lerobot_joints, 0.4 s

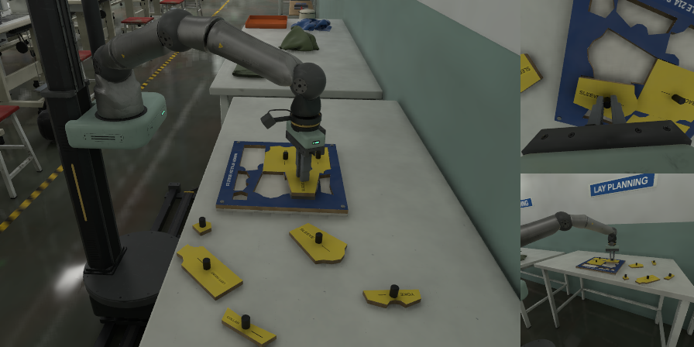R joints 41 63 18 45 -17 74 -51, 625 -399 49, 0 0 -100, -40 92 0, 12. Torso joints 494. Base. Camera 588 -1271 541, -6 87 -49, 100 7 0
{"j1.pos": 41.1, "j2.pos": 62.5, "j3.pos": 18.3, "j4.pos": 45.4, "j5.pos": -16.9, "j6.pos": 73.7, "j7.pos": -51.2, "grip.pos": 11, "t1.pos": 493.9, "forward.pos": 0.0, "left.pos": 0.0, "turn_left.pos": 0.0}

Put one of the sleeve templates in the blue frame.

{"j1.pos": 41.1, "j2.pos": 62.8, "j3.pos": 18.1, "j4.pos": 45.7, "j5.pos": -16.8, "j6.pos": 73.2, "j7.pos": -50.7, "grip.pos": 0, "t1.pos": 493.9, "forward.pos": 0.0, "left.pos": 0.2, "turn_left.pos": 0.0}
